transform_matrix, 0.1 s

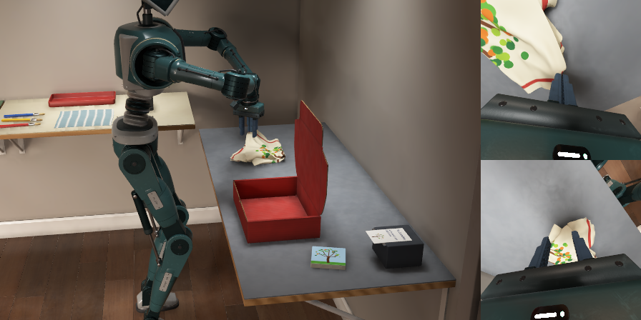R 391 -118 142, -1 1 -100, -82 57 1, 42. L 442 137 69, 0 0 -100, -65 76 0, 2. Base. Camera 35 -2467 996, 13 92 -38, 99 -14 -1
right matrix: -0.574 -0.819 -0.006 0.391 -0.819 0.574 0.007 -0.118 -0.003 0.009 -1.000 0.142; gripper: 0.042
left matrix: -0.760 -0.650 0.001 0.442 -0.650 0.760 0.002 0.137 -0.002 0.001 -1.000 0.069; gripper: 0.002
base: 0.000 0.000 0.000

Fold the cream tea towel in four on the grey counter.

right matrix: -0.574 -0.819 -0.006 0.392 -0.819 0.574 0.007 -0.118 -0.003 0.009 -1.000 0.142
left matrix: -0.750 -0.661 0.001 0.472 -0.661 0.750 0.000 0.136 -0.001 -0.001 -1.000 0.103; gripper: 0.000
